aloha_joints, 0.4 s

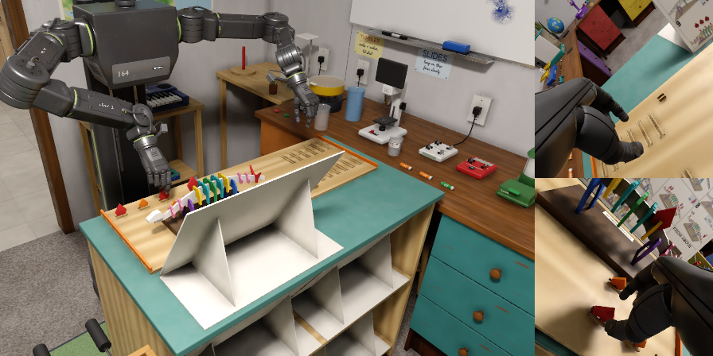R joints 89 38 -125 126 27 -70 110, 430 -111 58, 0 0 -100, 100 0 0, 17, tips 13 19 104, 12 60 105, 5 36 62, -8 34 56, -18 32 50. L joints 81 75 -88 112 59 -57 46, 517 340 176, 0 0 -100, -100 0 0, 18, tips 12 -18 105, 13 -61 106, 6 -36 62, -8 -33 56, -18 -33 50. Torso joints 739. Base. Camera 1406 -574 721, -65 57 -51, 64 77 4
[1.406, 1.313, -1.531, 1.963, 1.030, -0.992, 0.811, 0.22, 0.012, -0.018, 0.105, 0.013, -0.061, 0.106, 0.006, -0.036, 0.062, -0.008, -0.033, 0.056, -0.018, -0.033, 0.050, 1.551, 0.672, -2.182, 2.200, 0.464, -1.228, 1.924, 0.21, 0.013, 0.019, 0.104, 0.012, 0.060, 0.105, 0.005, 0.036, 0.062, -0.008, 0.034, 0.056, -0.018, 0.032, 0.050, 0.739, 0.000, 0.000, 0.000]

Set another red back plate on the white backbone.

[1.406, 1.314, -1.531, 1.963, 1.030, -0.992, 0.810, 0.22, 0.013, -0.018, 0.105, 0.012, -0.061, 0.105, 0.005, -0.036, 0.062, -0.008, -0.033, 0.056, -0.018, -0.033, 0.050, 1.504, 0.665, -2.189, 2.164, 0.417, -1.208, 1.938, 0.10, 0.013, 0.024, 0.104, 0.013, 0.052, 0.105, 0.005, 0.036, 0.062, -0.008, 0.034, 0.055, -0.018, 0.032, 0.050, 0.739, 0.000, 0.000, 0.000]
